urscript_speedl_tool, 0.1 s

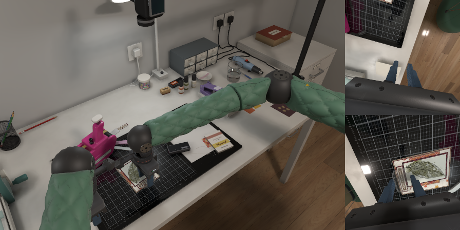R -102 819 576, 0 100 0, -64 0 77, 42. L -213 670 355, 0 100 0, 64 0 -76, 24. Camera 846, 0 66 75, 100 1 0

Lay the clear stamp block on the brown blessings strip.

speedl(in_tool([0.000, 0.000, 0.000, 0.00, 0.00, 0.00]), a=5) # right
rq_move(175) # right
speedl(in_tool([0.000, 0.000, 0.000, 0.00, 0.00, 0.00]), a=5) # left
rq_move(199) # left
